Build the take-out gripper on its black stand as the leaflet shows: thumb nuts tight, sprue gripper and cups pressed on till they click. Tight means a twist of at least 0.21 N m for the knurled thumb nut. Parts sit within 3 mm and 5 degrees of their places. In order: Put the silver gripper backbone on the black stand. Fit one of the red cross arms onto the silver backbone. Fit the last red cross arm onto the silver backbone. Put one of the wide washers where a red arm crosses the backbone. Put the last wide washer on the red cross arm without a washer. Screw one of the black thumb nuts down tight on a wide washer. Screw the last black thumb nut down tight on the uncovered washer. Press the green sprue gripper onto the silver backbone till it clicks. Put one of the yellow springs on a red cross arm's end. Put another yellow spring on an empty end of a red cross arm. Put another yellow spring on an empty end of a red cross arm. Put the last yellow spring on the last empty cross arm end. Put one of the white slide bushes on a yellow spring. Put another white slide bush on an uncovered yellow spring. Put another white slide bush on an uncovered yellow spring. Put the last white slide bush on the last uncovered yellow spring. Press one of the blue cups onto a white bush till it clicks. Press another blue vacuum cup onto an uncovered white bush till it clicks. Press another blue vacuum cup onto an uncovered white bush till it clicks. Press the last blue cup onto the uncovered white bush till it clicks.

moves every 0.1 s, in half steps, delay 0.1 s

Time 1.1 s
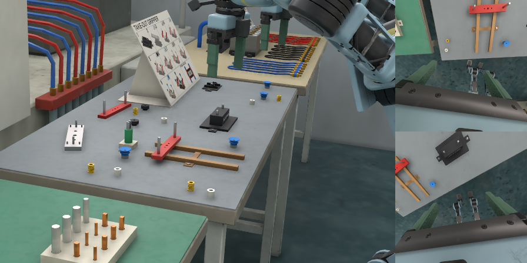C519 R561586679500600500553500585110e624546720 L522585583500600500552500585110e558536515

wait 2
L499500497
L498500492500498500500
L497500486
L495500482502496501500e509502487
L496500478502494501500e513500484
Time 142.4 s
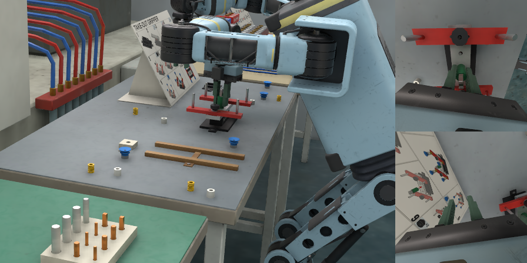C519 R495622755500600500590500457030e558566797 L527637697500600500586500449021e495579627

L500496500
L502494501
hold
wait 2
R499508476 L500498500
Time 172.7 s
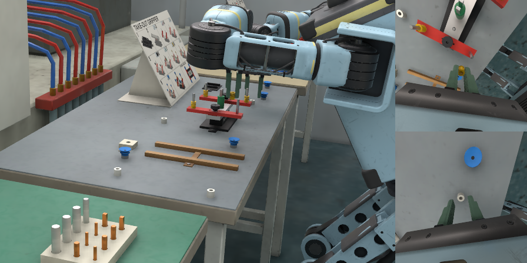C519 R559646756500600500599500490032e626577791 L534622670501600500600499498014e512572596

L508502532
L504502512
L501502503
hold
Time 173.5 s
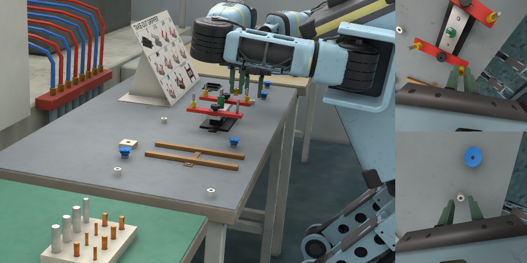C519 R559646756500600500599500490032e626577791 L537622679500600500600500498014e514571605

L509502482
L511502481
L508504484
L504506493
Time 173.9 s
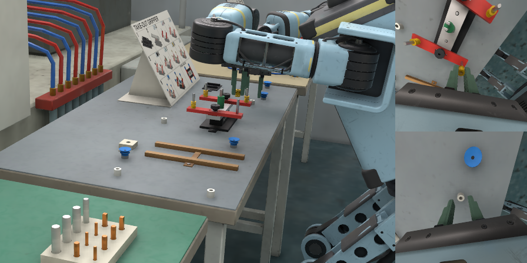C519 R559646756500600500599500490032e626577791 L539623675500600500600500498014e513572602

L501508498
L501508503
L501510503
L499510502
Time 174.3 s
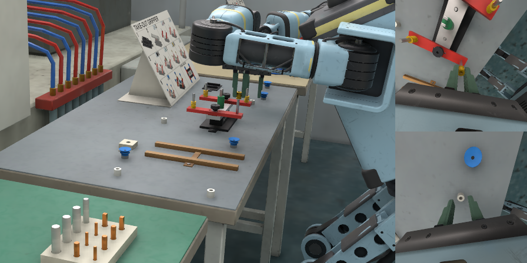C519 R559646756500600500599500490032e626577791 L539624675500600500600500498014e513573603

L500510500
hold
hold
hold
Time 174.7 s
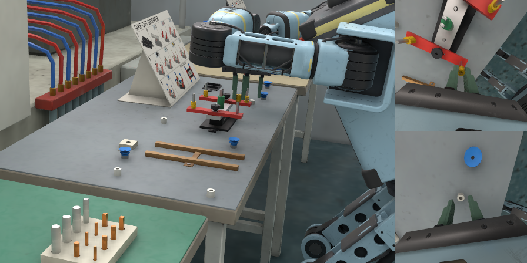C519 R559646756500600500599500490032e626577791 L539626675500600500600500498014e513574603

R500504500500492500500 L501522498
R499506502500484500500 L501540498
R499510502500478500500 L500544500
R499512502500478500500 L500536500
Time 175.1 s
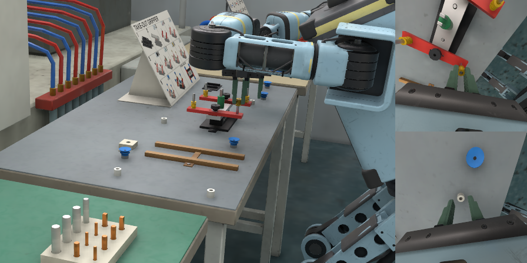C519 R559646756500600500600500496032e626578791 L539630675500600500600500498014e513576603

R502518501500484500500 L500524500
R502522501500492500500 L500510500
R500518500
R500510500
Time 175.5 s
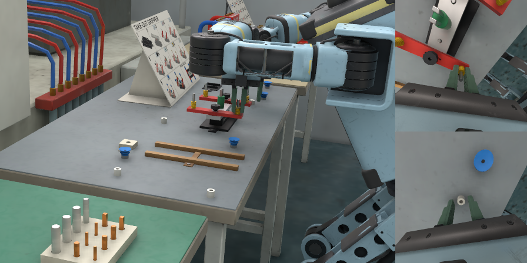C519 R559650757500600500600500508032e625579791 L539636675500600500600500498014e513579603

hold
hold
R500500500500500500477 L500500500500500500513
hold
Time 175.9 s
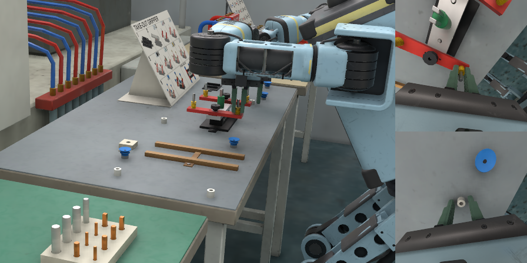C519 R559651757500600500600500508032e625579791 L539636675500600500600500498015e513579603

hold
hold
R501496498 L500496500
R501476496 L500476500
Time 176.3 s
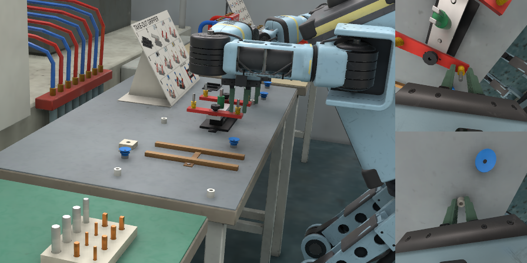C519 R559651757500600500600500508017e625579791 L539636675500600500600500498027e513579603

R498454489 L497452498500500500505e499468494
R491444463e479478498 L487434487500498500500e498458484
R486442435 L474432471e496464463
R483446417 L455466448500498500500e493482438
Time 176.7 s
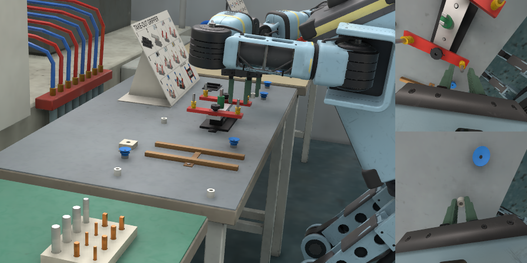C519 R558642751500600500600500508017e621575791 L537625673500600500600500499032e513572599

R481450410 L440502428500496500500
R481452410 L434520422500494500500
R482454408 L432524421
R483456414 L434522422500496500500
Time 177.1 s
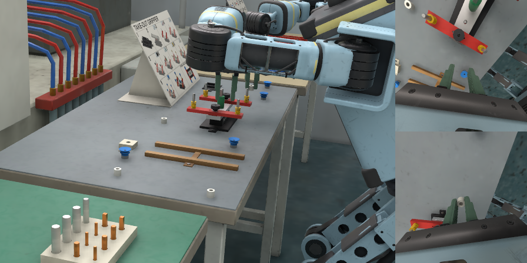C519 R553631732500600500600500508017e604569787 L525625658500600500600500502032e512574580

R484460420e427464466 L432522421500494500500
R487470433 L432522421e516510419
R489482447 L434522422500496500500e519508424
R494492469 L434520422500494500500e521508432
